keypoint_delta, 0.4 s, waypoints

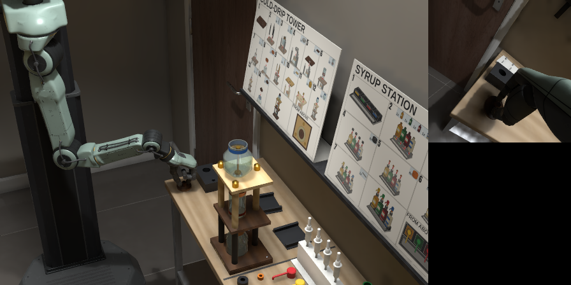R -134 1484 2050, 0 100 -1, 93 0 36, 5, tips 19 38 148, 21 71 150, 8 52 83, -13 48 74. Base. Camera 1520, -1 54 84, 100 1 0

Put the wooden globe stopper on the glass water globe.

R502474496505500503495500499t501509498i501491497m500501495r500501496 B500500500
